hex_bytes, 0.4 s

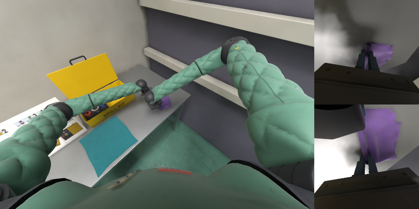R 12 725 533, 27 92 30, 80 -38 46, 11. L -36 725 617, 39 91 10, 78 -39 49, 10. Base. Head -5 52. Camera 754, 0 79 61, 100 0 0

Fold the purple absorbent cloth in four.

7F881080D7F57FF800F297F7808808800800800F417FF800803800800
